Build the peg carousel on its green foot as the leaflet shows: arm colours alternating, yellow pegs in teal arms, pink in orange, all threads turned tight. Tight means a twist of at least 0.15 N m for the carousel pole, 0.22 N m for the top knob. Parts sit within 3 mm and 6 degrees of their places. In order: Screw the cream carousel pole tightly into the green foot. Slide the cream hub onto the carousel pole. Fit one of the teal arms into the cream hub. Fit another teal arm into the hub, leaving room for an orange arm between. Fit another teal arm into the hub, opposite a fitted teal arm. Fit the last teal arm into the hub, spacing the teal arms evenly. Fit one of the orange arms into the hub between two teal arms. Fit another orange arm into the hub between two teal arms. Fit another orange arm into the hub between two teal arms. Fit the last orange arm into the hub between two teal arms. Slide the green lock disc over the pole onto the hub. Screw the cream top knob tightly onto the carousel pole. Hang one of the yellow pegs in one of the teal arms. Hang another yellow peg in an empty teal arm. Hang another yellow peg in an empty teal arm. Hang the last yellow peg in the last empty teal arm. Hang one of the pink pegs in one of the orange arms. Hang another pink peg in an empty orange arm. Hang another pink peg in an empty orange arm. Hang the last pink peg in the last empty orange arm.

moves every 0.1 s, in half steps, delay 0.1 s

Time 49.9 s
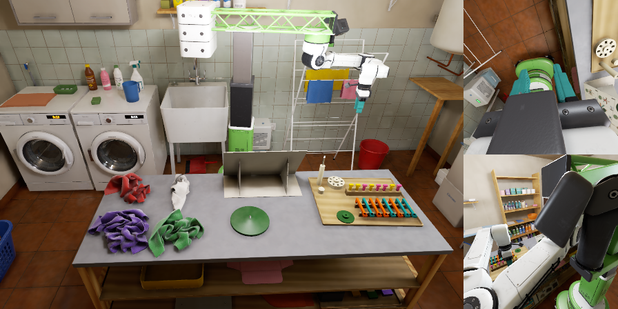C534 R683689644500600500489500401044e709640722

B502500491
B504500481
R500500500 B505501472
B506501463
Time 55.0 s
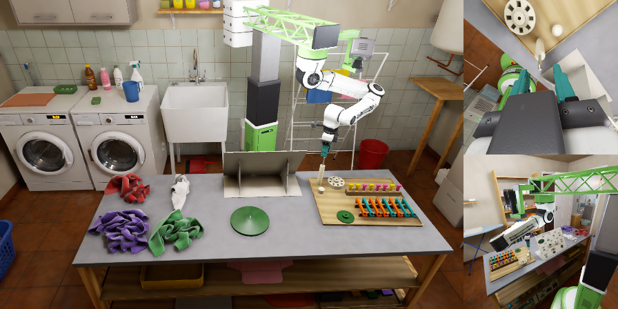C534 R624717573500600500452500412044e688655625

R501538502
R500558500
R500570500
R501572502
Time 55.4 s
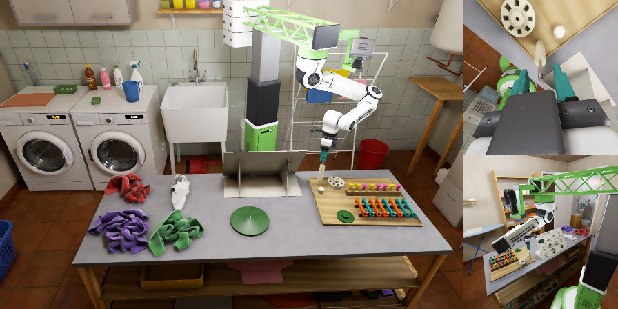C534 R624725573500600500452500412044e687659626

R503564501e489522504
R502544499
R500524500500500500469
R498512501
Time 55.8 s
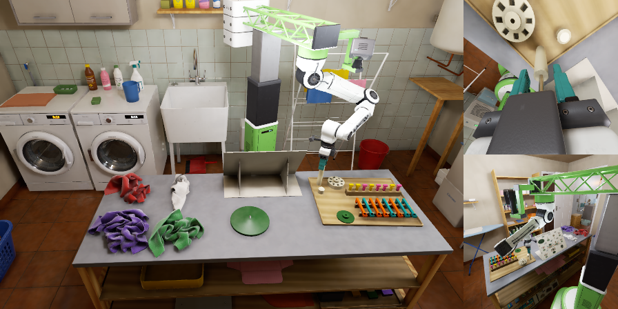C534 R624739573500600500452500412044e684664628

hold
hold
R500500500
hold
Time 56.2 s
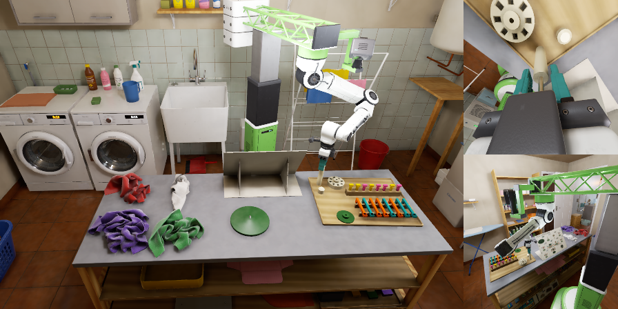C534 R624740573500600500452500412030e684665628

hold
hold
hold
R500480500
R500460500
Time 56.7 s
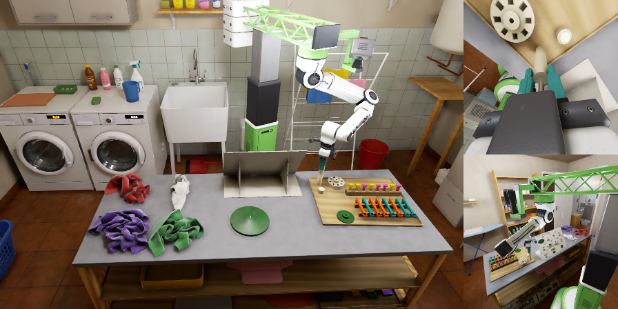C534 R624740573500600500452500412025e684665628

R500442500
R500432500
R495430497
R487430492500498500500e510476467
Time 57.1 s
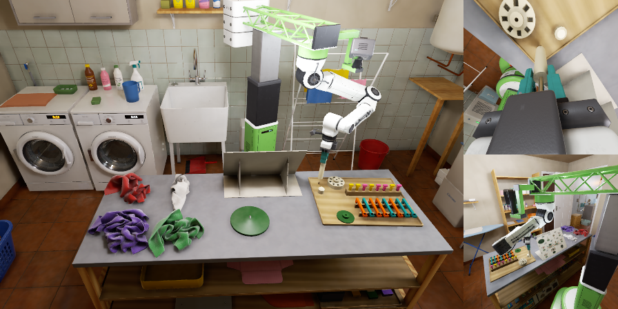C534 R624727573500600500452500412025e686661627

R476416483500494500500e510478440
R465398476500492500500e507478412
R459388471500488500500e507446386
R456384468500484500500e501420372
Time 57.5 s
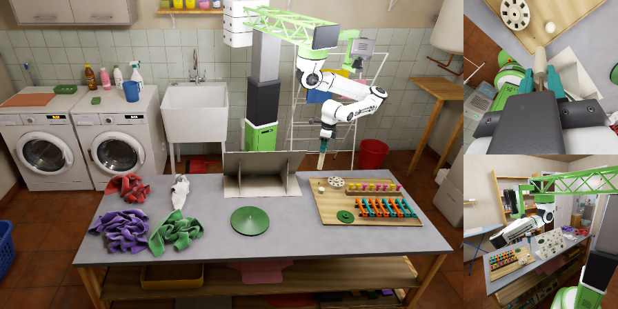C534 R618707569500600500457500410025e688656615

R451382465500482500500e492404370
R448384464500482500500e482406380
R448390462500484500500e471408392
R448404464500484500500
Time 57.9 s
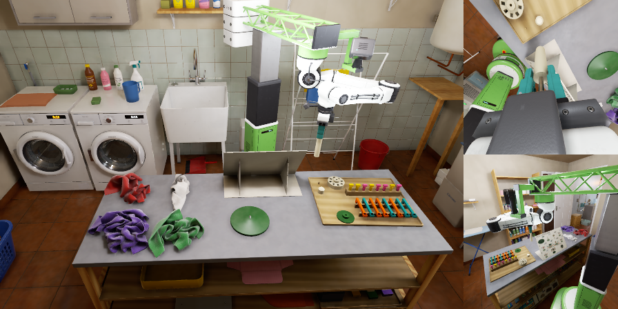C534 R608682561500600500468500405025e687637588

R452432467500486500500e466426427
R456462468500490500500e466446441
R452494463501490502500
R442522458499490503500
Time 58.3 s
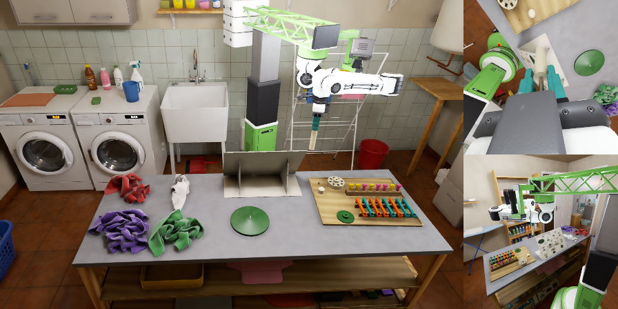C534 R598670554501600500477500403025e679621571

R427544448498488501500
R413558440500484500500
R408566435500482500500
R410568435498482501500
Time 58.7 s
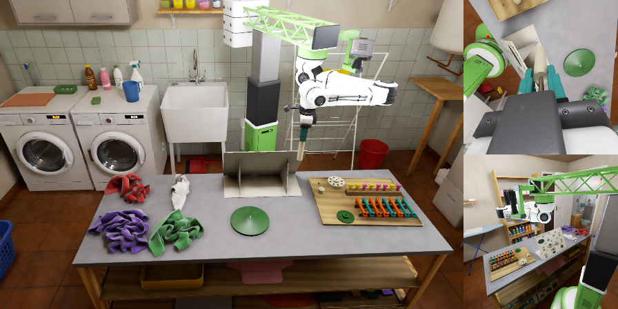C534 R584678544500600501486501401025e665624553

R410568435498482501500
R410568435498482501500
R408570435498484501500
R410570435498484501500
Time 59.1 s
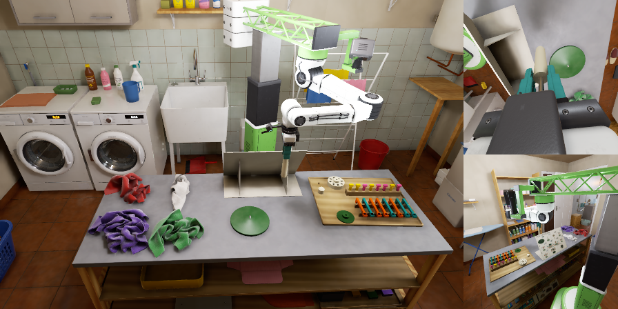C534 R562695528500600501501501400025e646633538

R410570435498482501500
R410570435498482501500
R410570435498482501500e403538479
R412570436498484501500e403532485
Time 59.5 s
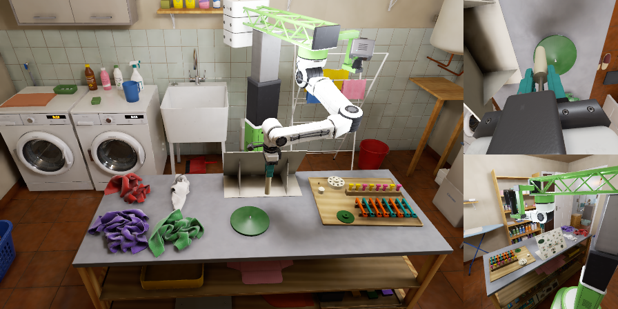C534 R542711514501600501513501401025e625644530

R420568442499488503500e407534492
R432564451499492503500e415534498
R455552466
R477538482
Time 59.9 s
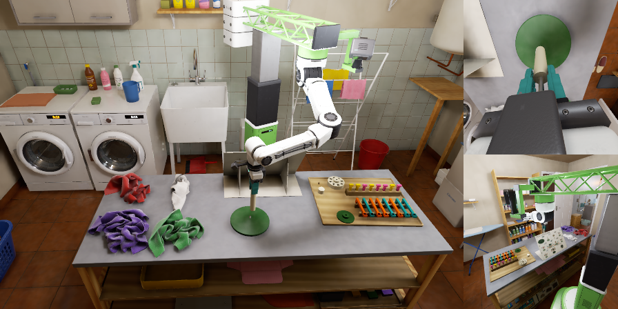C534 R526725503500600501521501402025e605651528

R493518490
R499504496
hold
hold
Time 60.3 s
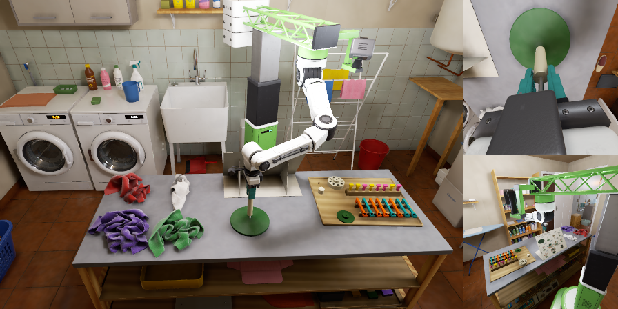C534 R524729501500600500521500402025e600654529

R500500500
R501504502
R503506501
R503508501
R501510502
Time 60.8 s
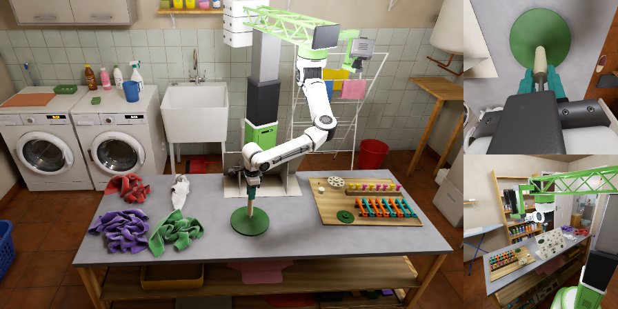C534 R524730502500600500521500402025e601655529

R501510502
R500508500
R500508500
R500508500
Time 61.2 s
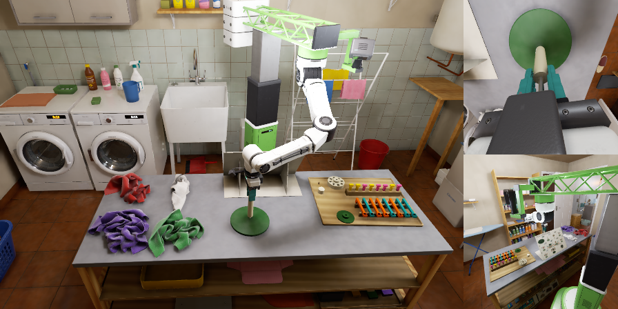C534 R525732502500600500521500402025e601656529

R500508500
R500508500
R500508500
hold
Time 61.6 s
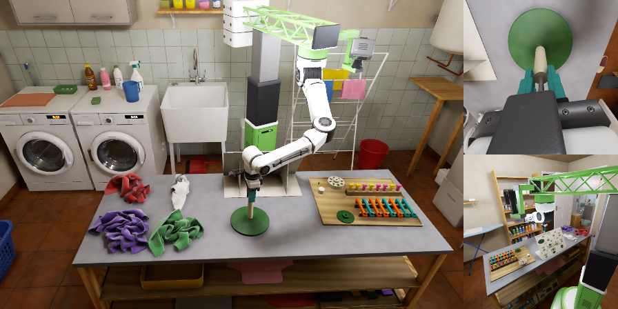C534 R524734502500600500521500402025e600657529

R500498500
hold
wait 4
R498498501500548500504
R498498501500596500500e497490497
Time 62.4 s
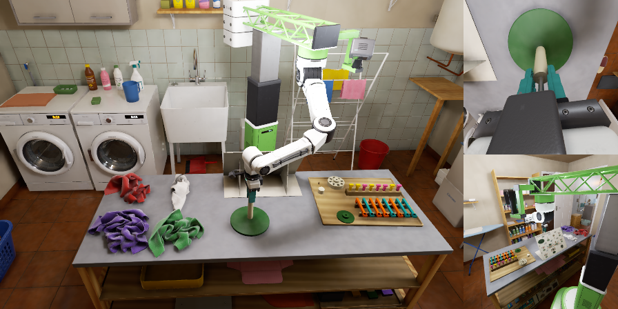C534 R525734502500600500521500402025e600657530

R498498501500616500500
R500498500500618500500e499488496
R500498500500616500500
R500498500500616500500e497488497
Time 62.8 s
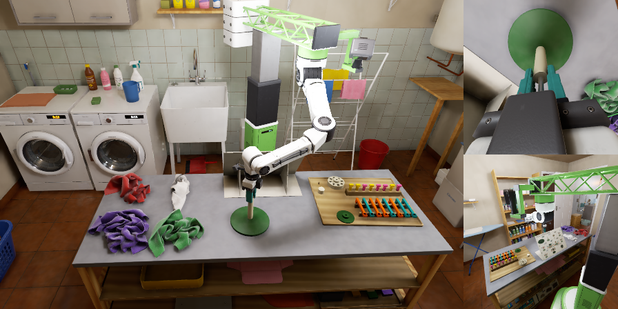C534 R525734502500600500446500416025e600655529

R500498500500616500500
R500498500498616501500e499488496
R500498500500618500500
R499498498500618500500e497490497
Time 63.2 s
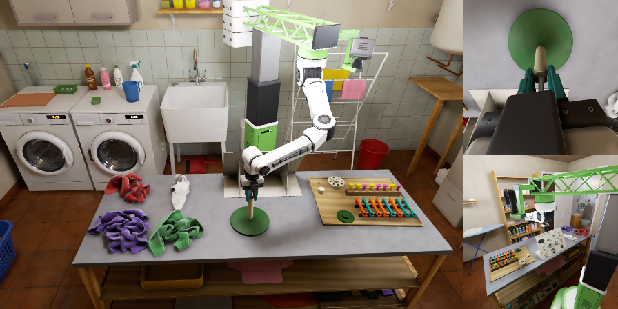C534 R525734502500600500401500486025e600653528

R499498498500616500500
R499498498500616500500e499490498
R499498498500616500500
R499500498500616500500e497490499
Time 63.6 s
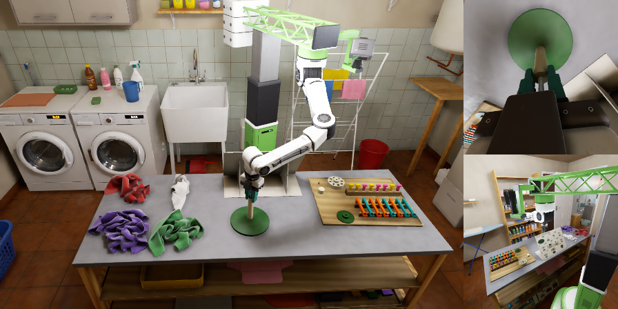C534 R525734502500600500426500567025e599652528

R499500498500618500500
R499500498500618500500e495492497
R497500499500616500500
R497500499500616500500e497494499
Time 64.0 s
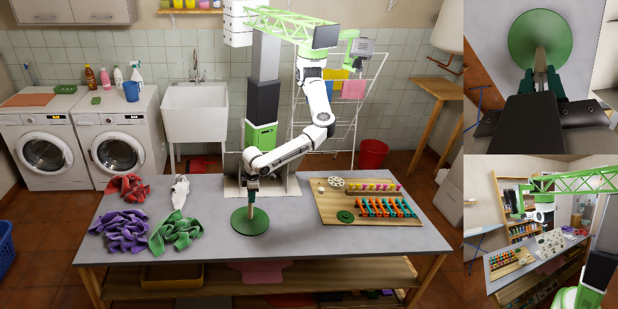C534 R525735502500600500504500600025e599650528

R497500499500616500500
R497500499500616500500e497494499
R497500499500618500500
R497500499500618500500e496498499
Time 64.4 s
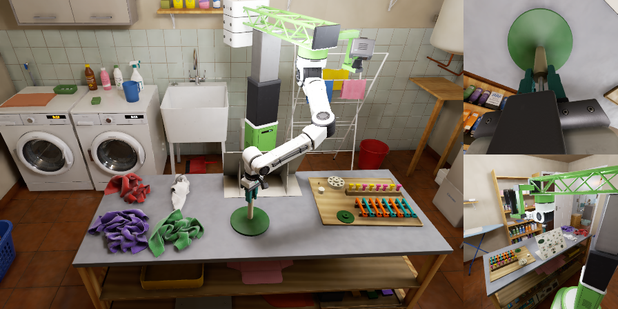C534 R525735502500600500578500562025e599649527

R497500499500616500500
R497500499500616500500e493494498
R498500501500616500500
R498500501500612500510e497496499
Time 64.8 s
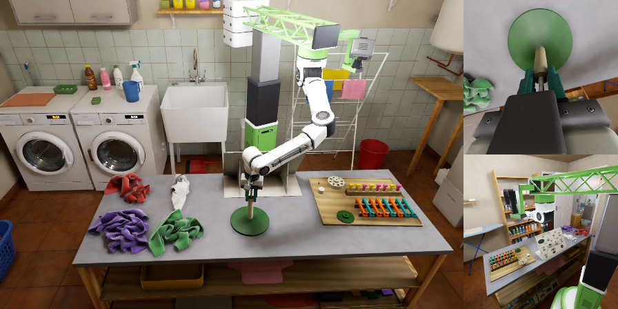C534 R525735502500600500598500480025e598649527

R498500501500588500509
R498500501500560500500
R498500501500530500500
hold
